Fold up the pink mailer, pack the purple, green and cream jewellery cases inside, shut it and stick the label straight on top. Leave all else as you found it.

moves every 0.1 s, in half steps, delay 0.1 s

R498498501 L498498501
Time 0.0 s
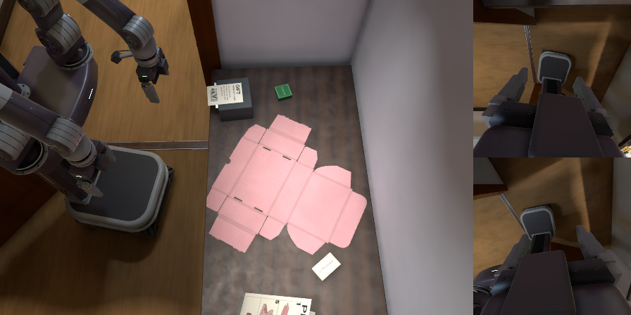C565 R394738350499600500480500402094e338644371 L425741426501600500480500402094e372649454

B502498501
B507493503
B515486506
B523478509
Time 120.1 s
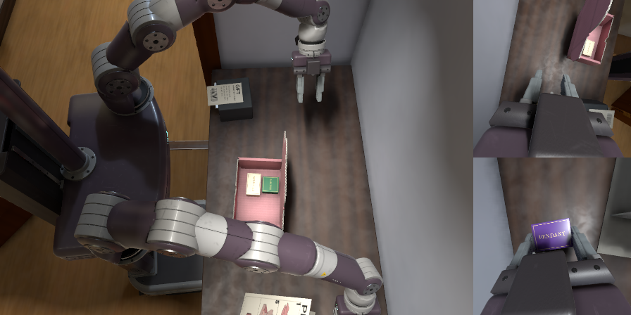C565 R556775255503588453400501496073e497687292 L535726401501585447400500497040e478640416

hold
hold
hold
hold
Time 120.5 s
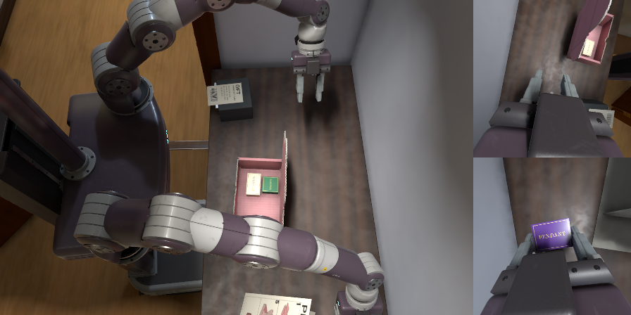C565 R556771256502588453400500496073e497682293 L534726401501585447400500497040e478640416

hold
R495460518502490502500
R493428538504478504500
R484422559506456508500
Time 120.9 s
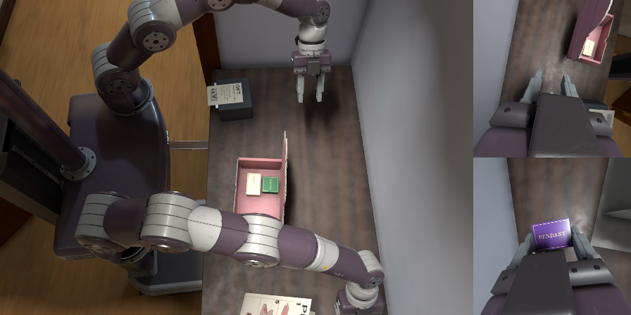C565 R556767258504589454400500491073e496679293 L535726401501585447400500497040e478640416

R475440573508432512500
R471454579508420510500
R471464577510420506500
R474476561514434502500
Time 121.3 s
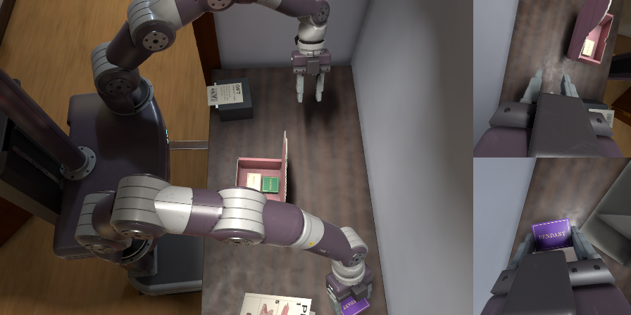C565 R552755273519591463416496446073e489659298 L534726401501585447400500497040e478640416

R476484543518450501500
R479488535520460499500
R479488533522464497500
R475486535520462497500
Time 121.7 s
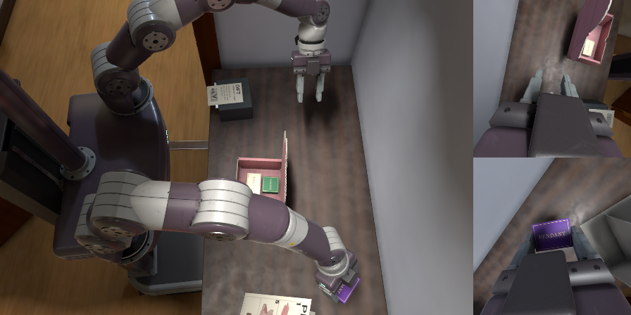C565 R547752282529594483440505420073e483647298 L534726401501585447400500497040e478640416

R451482536506456494500
R421478537492450494500
R397482530486454496500
R387488518484460499500
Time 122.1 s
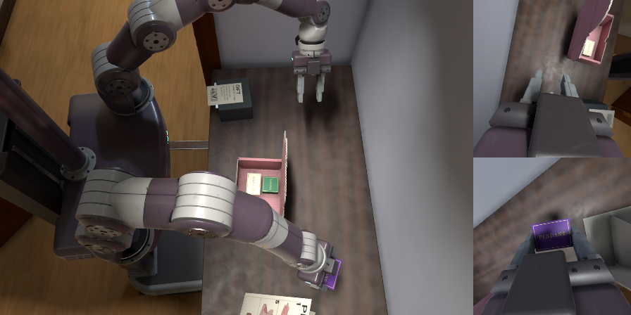C565 R536748289536593495468508405073e477638297 L535726401501585447400499497040e478640416

R384494512486464502500
R390496510486468502500
R426498505492480502500
R468500503496492502500
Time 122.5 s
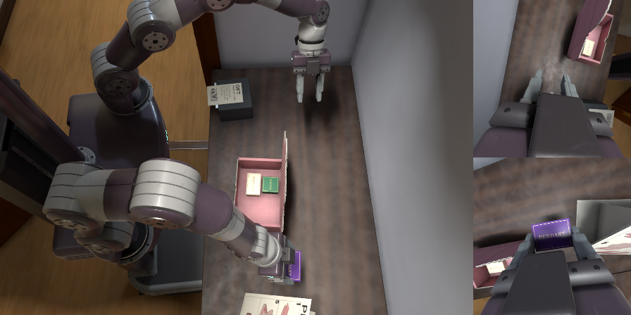C565 R514747292538592495492498400073e465630299 L534726401501585447400500497040e478640416

hold
hold
hold
R452502508496486500500
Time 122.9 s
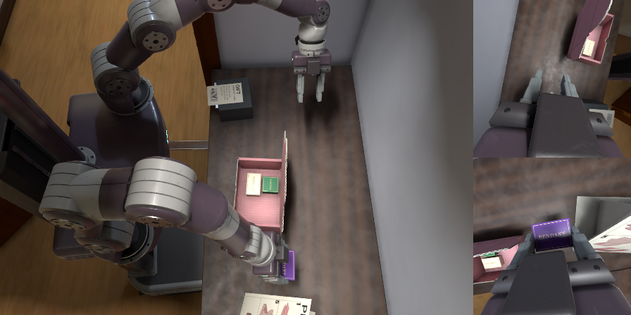C565 R512747293537593495494497400073e463630299 L535726401501585447400500497040e478640416

R411506519492472502500
R409508531500462500500
R431510542510456498500
R444514550518450499500
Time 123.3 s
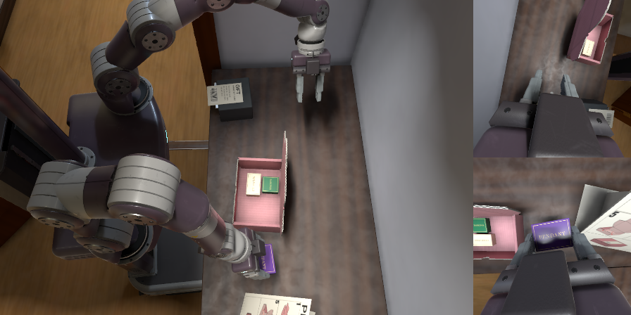C565 R496749298538592504518497402073e458628299 L534726401501585447400500497040e478640416

R464516569518438499500
R481520587516426499500
R497520598512418498500
R507518598510416496500
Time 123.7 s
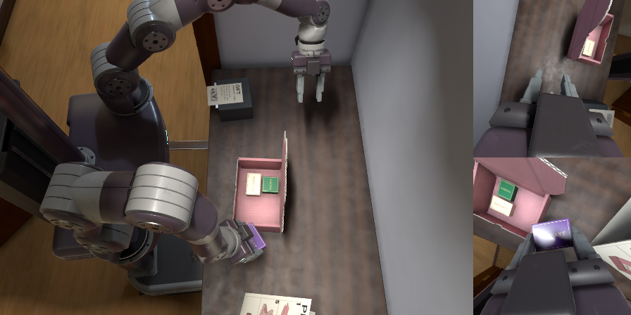C565 R491752312532591528557505418073e463630297 L535726401501585447400500497040e478640416

R511518594506414494500
R513518589504414490500
R511516580502420490500
R510514570500428490500
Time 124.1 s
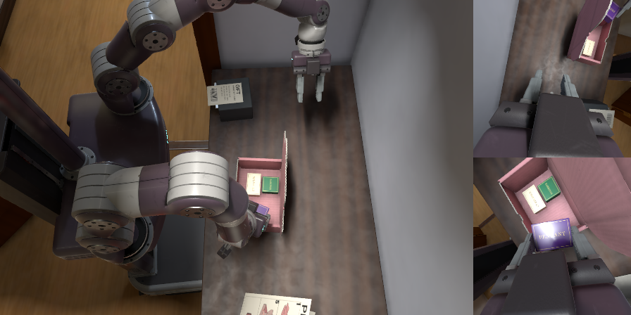C565 R494756331513589545594504465073e475635304 L534726401501585447400500497040e478640416

R504508544500454492500
R501502518500480496500
hold
hold
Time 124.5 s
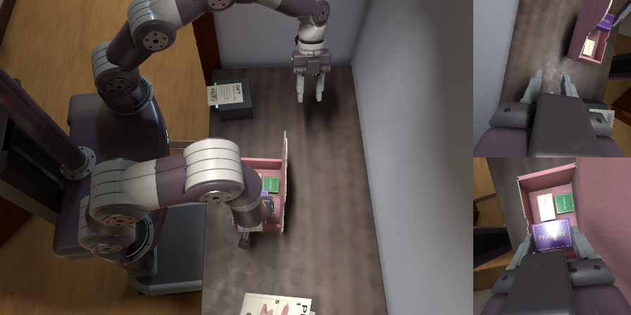C565 R495758339503588547600500493073e480638310 L534726401501585447400500497040e478640416

hold
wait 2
R500500500
hold
R498498498
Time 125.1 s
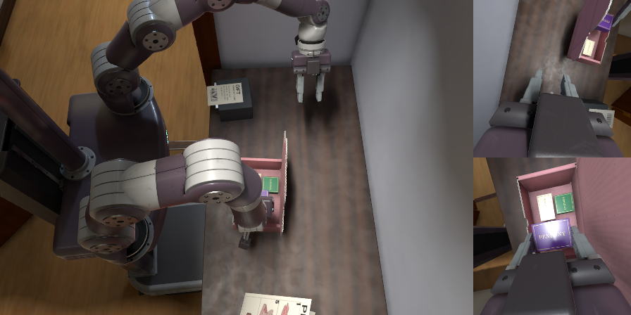C565 R496758339503588547600500492073e480639310 L534726401501585447400500497040e478640416

hold
hold
R504528500
R510558500
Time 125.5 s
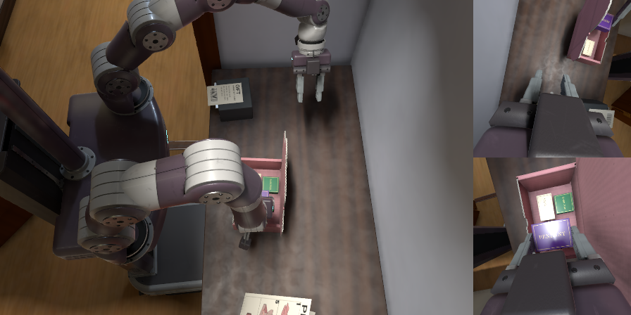C565 R496758339503588547600500492073e480638310 L534726401501585447400500497040e478640416

R510576500
R504574498
R500560498
R498542498500502498510
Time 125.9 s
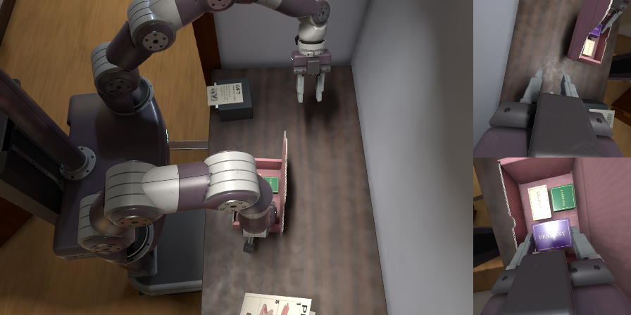C565 R497772339503588547600501493073e487652311 L535726401501585447400500497040e478640416

R498522500500500498509
hold
hold
R500494498
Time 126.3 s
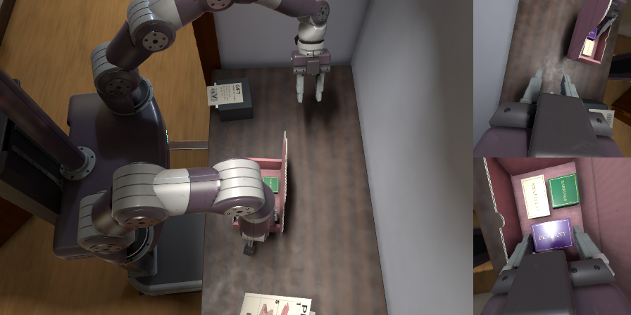C565 R497778339503588547600500493082e488658311 L534726401501585447400500497040e478640416

R498466498
R498434498
R496408496
R492396490502500500492
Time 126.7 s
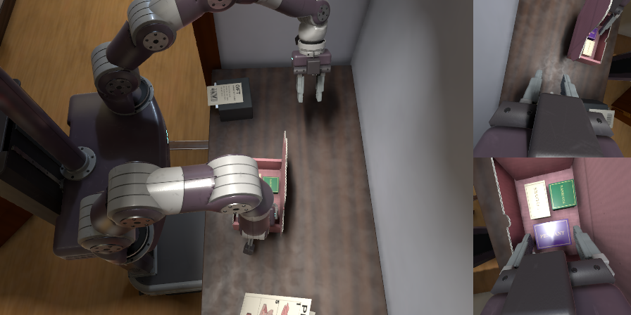C565 R497772339504588547600500492082e486651311 L535726401501585447400500497040e478640416

R483394469504500500500
R478400451506500500488
R476414449506500500500
R479434457506500500500
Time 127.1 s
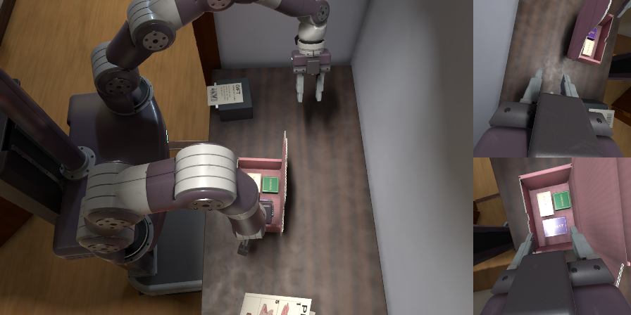C565 R495750333505587549600499492070e477632305 L534726401501585447400500497040e478640416

R487464476
R494488492
R496498500
hold
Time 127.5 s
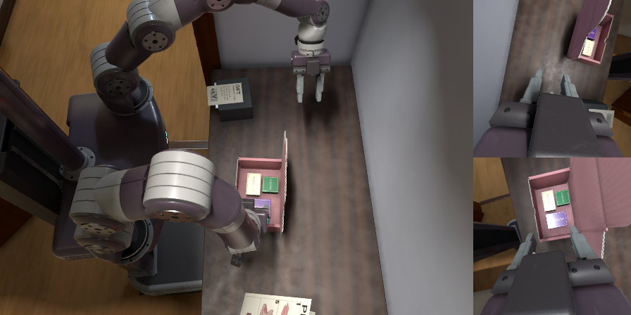C565 R492742327505586551600499492070e471625300 L534726401501585447400500497040e478640416

B499500499
B491502493
B476504482
R492496500500500500500 B461507471
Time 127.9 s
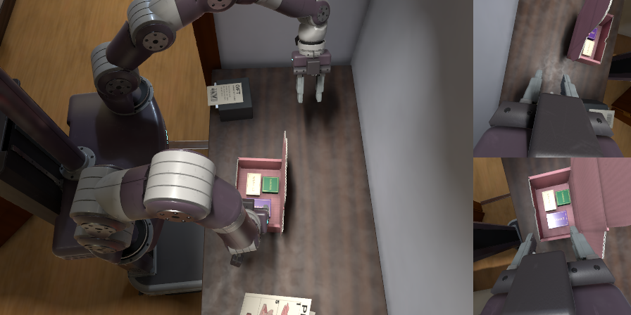C565 R492742327505586551600500491070e469625299 L534727400501585447400499498040e477640415

R486494500 B452509464
B450509463
B457508468
B470505478
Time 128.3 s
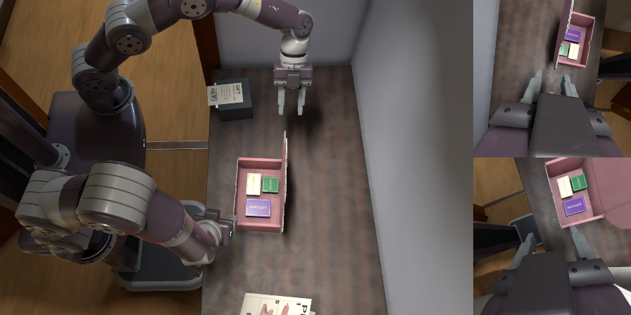C565 R469741321510586550598499482070e446624295 L518725389496585447400500507040e464639410

hold
hold
hold
hold
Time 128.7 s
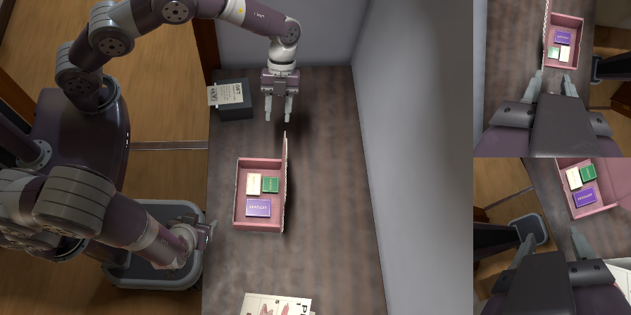C565 R461741319512586550598499478070e437625294 L513726386494585447401500511040e460640408

hold
hold
hold
hold
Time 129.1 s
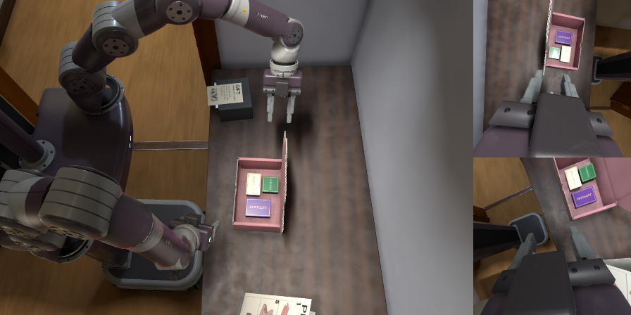C565 R461742319511586550598500478070e436625294 L513726386494585447401500511040e459640408

R506498499500500500496 L504502500
R523492494500498500500 L508508499500498500500
R547482487500496500493 L512516501500494500500
R573476482502494500500 L516522500500494500500
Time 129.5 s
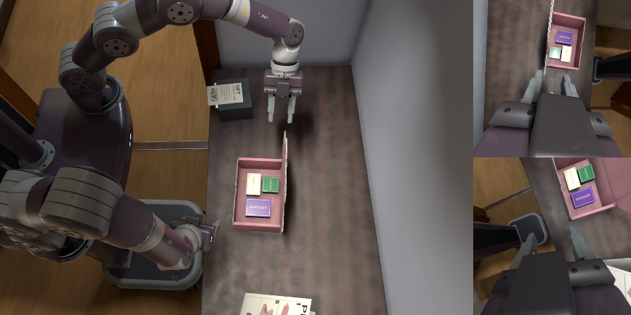C565 R464741318511586550598500479066e437625294 L514727386494585447401500511040e460641408

R588472479502492500493 L518522502500494498500
R596472476502492500500 L512514501
R596470476502492498494
R596468478502492498500
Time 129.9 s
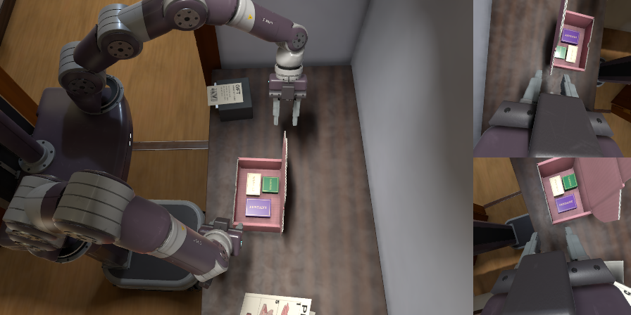C565 R481736314508586551599501484052e442626292 L518731386496585447400500507040e462645409

R594470478502492498495 L496498498500500500500
R591476482502492498500 L496498500
R583486487
R568502499502498498500 L498498500
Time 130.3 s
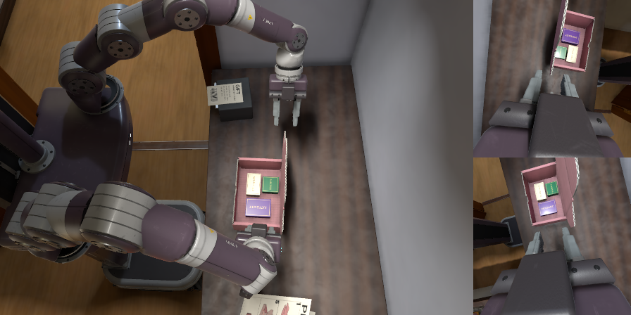C565 R503730309504585553600501491041e451635290 L518731386496585447400500507040e462645409

R549514509
R525512509500500498500
hold
hold
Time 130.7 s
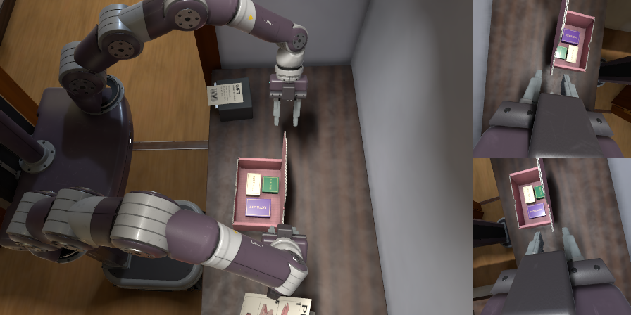C565 R512732309504585553600501492041e455641291 L518731386496585447400500507040e462645409

hold
R498498500
hold
hold
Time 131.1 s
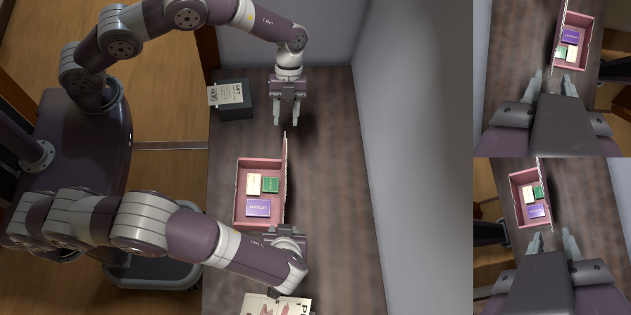C565 R512732309505585553600500491041e455640291 L518731386496585447400500507040e462645409

L498498502
hold
hold
hold
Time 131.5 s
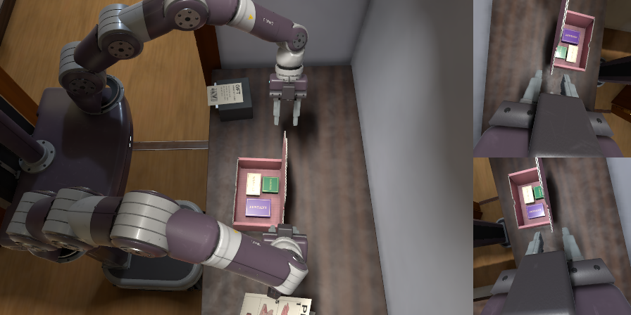C565 R512732309505585553600500491041e455640291 L518731386496585447400500507040e462645409

R499514510500500500492 L497514490500500500493
R500528520500500500484 L496528482500500500485
R502538524 L496536478
R502536524500500500493 L496536478500500500493
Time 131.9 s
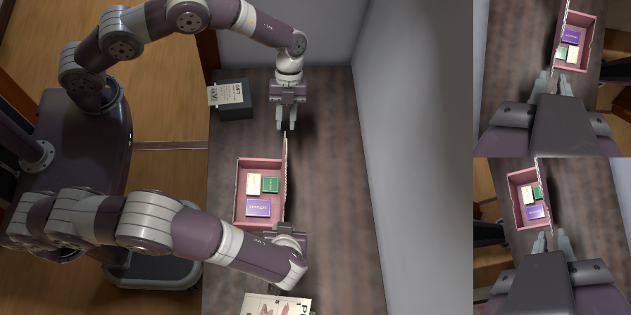C565 R512736312504585553600500491025e456642292 L518735384496585447400500507025e463647408

R501536524 L494536479
R500532522500502500491 L494530483500500498491
R499520514 L495518488
R498504504500500498493 L496506496502500500492
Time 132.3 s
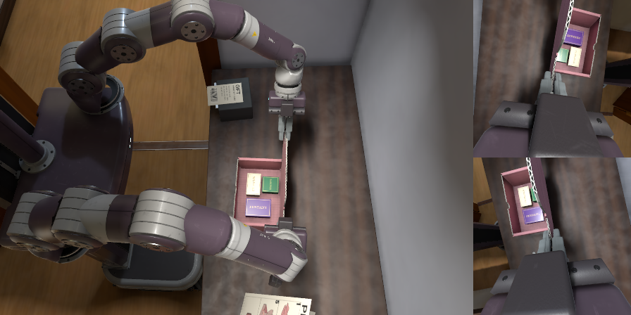C565 R513744317504585553600501491007e459647294 L517742380496585447400500507008e465650406

hold
L496498500500500500500
R494498501500504496500 L494498499500498496500
R490498501501508492500 L490498499499494492500
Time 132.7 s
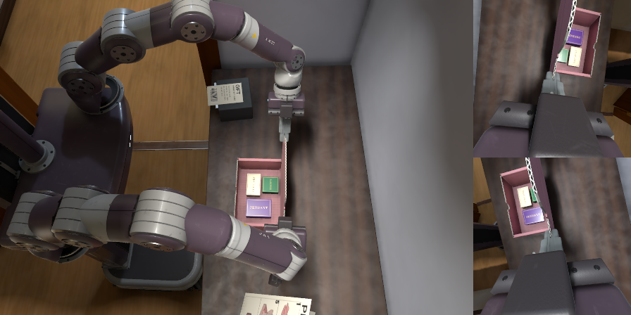C565 R513744317505585553600500491002e460647294 L517743380497585447400500507002e465651406

R484500502501516488500 L484500500499484488500
R480500504503526486500 L480500500497474486500
R477502506505542485500 L476502499495458486500
R475502509507554485500 L472502497493444489500
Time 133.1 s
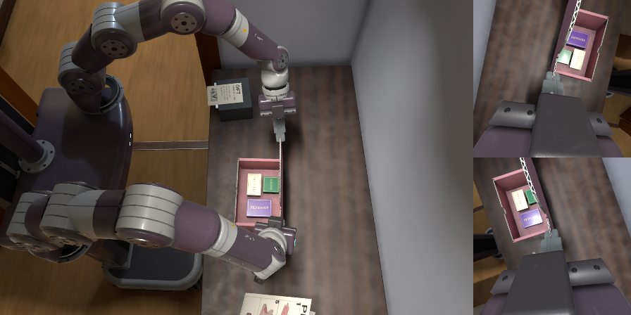C565 R510744317524583550595489471002e454640295 L514743380516583447401511488002e459643406

R471504511509566489500 L469504493489434491500
R469506513511574491500 L469506491487428493500
R474506517513578493500 L470506487485422495500
R478506520515580494500 L474506485484418498500
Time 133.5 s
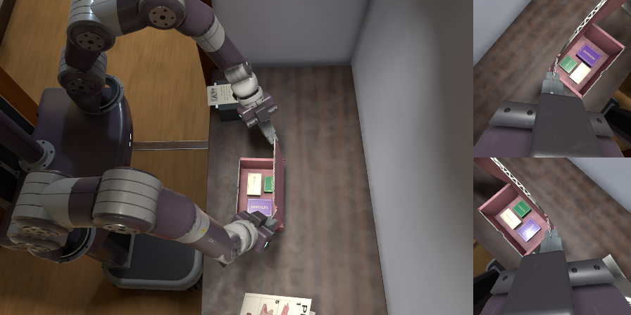C565 R505745320553577535567487427002e447636301 L509744378548577457422514439002e449638402

R482508522515582494500 L478506482484416500500
R484508522517582494500 L482508480482418498500
R488508521517578494500 L484506480482422500500
R492508521517572494500 L488506481482430500500
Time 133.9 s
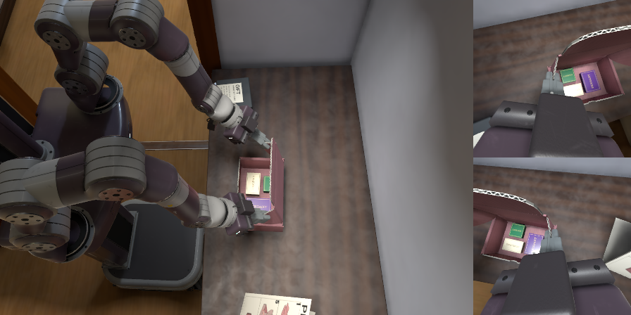C565 R502746323569572509521493402002e442637312 L505745375567571480465508407002e441640393

R492508517515560492500 L488508485482442498500
R489510513513548489500 L489510489483452492500
R485514508510532481500 L483512496486468483500
R480520504505518473500 L480518500489482475500
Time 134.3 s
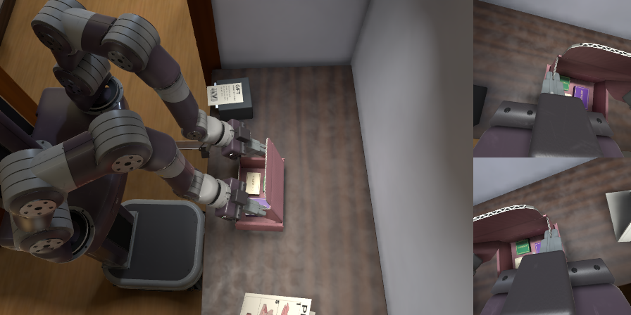C565 R501747327574566487480503402002e441641326 L503746372576565501503497400002e438643381

R476524501500506466500 L476522504495494468500
R474528497498502462500 L475524507496500462500
R475530495494496462500 L477526506498504462500
R479530492490494465500 L479526506500508464500
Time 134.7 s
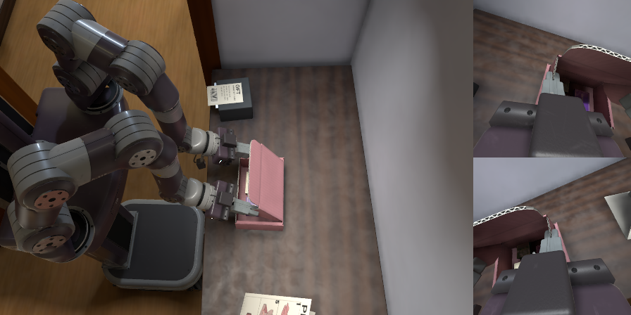C565 R496751328589544486480508402002e441654334 L499751372590544501504494400002e439655375

R481526492489492471500 L483520506503510470500
R485520493492494479500 L487514507503510476500
R491512493495498488500 L492508505
L496500502498502496500
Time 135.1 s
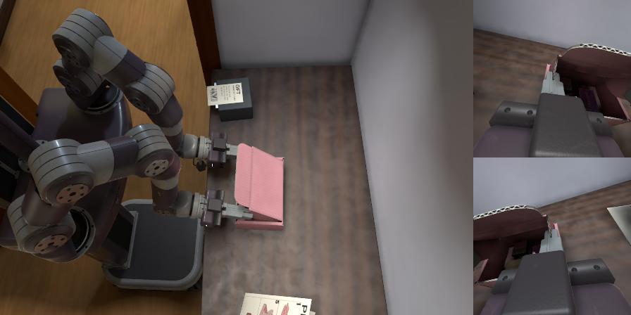C565 R493756327597524490489504401002e442672337 L496755373597525495495498400002e440671375

R497504494
hold
R497504494500502502520
hold
